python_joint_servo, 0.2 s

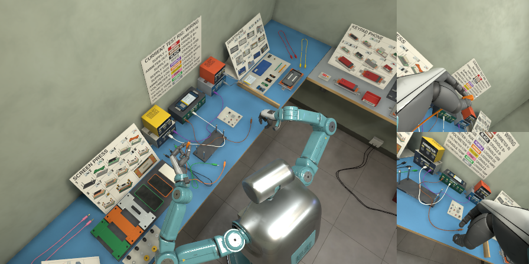R joints 149 72 -79 123 -84 100 -125, 468 -309 224, 0 4 -100, 100 -7 0, 11, tips 15 29 124, 16 65 126, 7 44 75. L joints 119 70 -63 126 -124 31 -35, 562 154 391, 27 -95 15, -96 -28 -1, 0, tips 15 -36 124, 16 -58 126, 7 -45 62. Torso joints 92. Base. Camera 65 501 1474, 41 -34 -85, -65 -76 -1
right.servo_j([2.592, 1.264, -1.386, 2.145, -1.464, 1.743, -2.177])
right.gripper.move(0.011)
right.move_thumb(0.015, 0.029, 0.124)
right.move_index(0.016, 0.065, 0.126)
right.move_middle(0.007, 0.044, 0.075)
left.servo_j([2.069, 1.216, -1.099, 2.201, -2.168, 0.534, -0.606])
left.gripper.move(0.000)
left.move_thumb(0.015, -0.036, 0.124)
left.move_index(0.016, -0.058, 0.126)
left.move_middle(0.007, -0.045, 0.062)
torso.move(0.092)
base.move(0.000, 0.000, 0.000)

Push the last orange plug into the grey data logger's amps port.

right.move_index(0.015, 0.065, 0.126)
left.servo_j([2.073, 1.239, -1.020, 2.214, -2.227, 0.583, -0.477])
left.move_thumb(0.016, -0.045, 0.122)
left.move_index(0.017, -0.049, 0.123)
